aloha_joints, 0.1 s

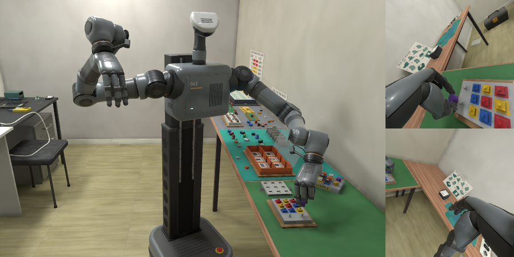R joints -30 76 76 128 98 -98 20, 354 -459 434, 0 0 -100, 100 0 0, 96, tips 17 -13 122, 29 106 123, 6 107 125, -18 107 121. L joints 44 41 -45 90 66 -54 -26, 658 91 80, 19 2 -98, -41 91 -6, 6, tips 17 -30 123, 25 -61 125, 6 -44 68, -13 -41 60. Torso joints 682. Base. Camera 1219 -656 644, -83 45 -34, 47 88 2
[0.764, 0.707, -0.777, 1.563, 1.152, -0.940, -0.462, 0.07, 0.017, -0.030, 0.123, 0.025, -0.061, 0.125, 0.006, -0.044, 0.068, -0.013, -0.041, 0.060, -0.526, 1.329, 1.325, 2.227, 1.706, -1.716, 0.351, 1.00, 0.017, -0.013, 0.122, 0.029, 0.106, 0.123, 0.006, 0.107, 0.125, -0.018, 0.107, 0.121, 0.682, 0.000, 0.000, 0.000]

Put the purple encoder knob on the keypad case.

[0.765, 0.685, -0.786, 1.510, 1.156, -0.914, -0.499, 0.00, 0.018, -0.034, 0.122, 0.025, -0.056, 0.123, 0.006, -0.044, 0.068, -0.013, -0.042, 0.060, -0.525, 1.328, 1.326, 2.227, 1.707, -1.716, 0.352, 1.00, 0.017, -0.013, 0.122, 0.029, 0.106, 0.124, 0.006, 0.107, 0.125, -0.018, 0.107, 0.121, 0.682, 0.000, 0.000, 0.001]
